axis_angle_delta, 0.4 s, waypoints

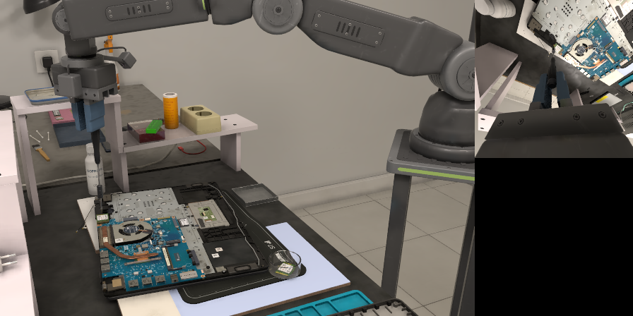R 598 193 210, 0 -1 -100, -100 5 0, 13. Camera 42 901 477, 34 -87 -36, -93 -36 0

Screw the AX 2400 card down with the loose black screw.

position: 0.3 -0.1 -0.6; rotation: 0.02 -0.01 -1.00 42.8; gripper: 0.7
